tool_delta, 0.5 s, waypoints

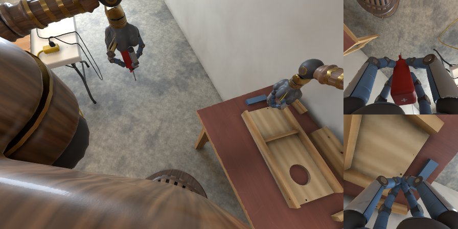R 575 806 469, 0 100 0, -1 0 100, 3, tips 0 -11 179, 12 0 179, 0 12 179, -11 0 179. L -186 544 536, -2 100 3, -83 0 -56, 47, tips 0 32 178, 27 -5 176, -8 -35 178, -40 5 179. Base. Camera 878, 0 90 44, 100 0 0

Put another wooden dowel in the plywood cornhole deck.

R501498514501500500497t500503498i493500496m501493496r507501496 L500500499500500500485t500475487i476511487m494534481r546491470 B500500500
